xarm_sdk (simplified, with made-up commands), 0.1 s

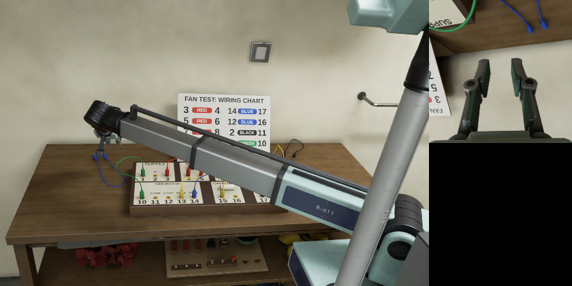R 695 736 179, 63 -13 -77, 19 98 0, 28. Base. Camera -560 622 884, 85 -18 -49, -16 -98 9
arm.set_servo_cartesian([694.7, 735.7, 178.9, -179.8, 39.7, 169.0])
arm.set_gripper_position(250)
base.move(0.0, 0.0, 0.0)

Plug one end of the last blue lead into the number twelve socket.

arm.set_servo_cartesian([721.8, 761.4, 138.7, -180.5, 48.5, 187.3])
